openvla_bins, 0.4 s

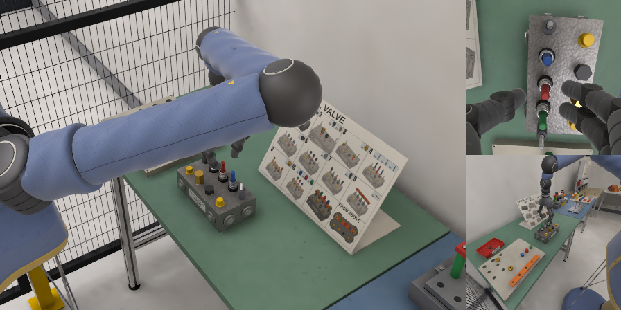R -23 3 1641, 0 77 63, -83 36 -43, 42, tips 0 -33 177, 15 31 178, -15 31 178. Base. Camera 1174, 0 -78 -63

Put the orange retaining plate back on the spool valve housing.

83 103 182 128 128 128 72 128 128 128 128 128 128 128 128 128 128 128 128
